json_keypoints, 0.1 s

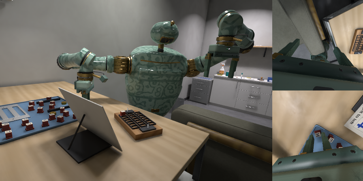R 399 -416 52, 0 0 -100, 99 -14 0, 25. L 512 143 231, 0 0 -100, 0 -100 0, 110. Base. Camera 1079 -331 301, -95 20 -24, 19 98 6
{"right": {"points": [398.6, -416.1, 171.6, 376.8, -413.0, 51.6, 421.0, -419.4, 51.7]}, "left": {"points": [512.4, 142.5, 351.3, 512.3, 77.5, 231.3, 512.2, 207.5, 231.3]}, "base": [0.0, 0.0, 0.000]}

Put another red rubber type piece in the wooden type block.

{"right": {"points": [398.2, -416.3, 159.1, 376.4, -413.1, 39.0, 420.6, -419.5, 39.1]}, "left": {"points": [512.4, 142.4, 351.2, 512.3, 77.5, 231.2, 512.2, 207.5, 231.2]}}
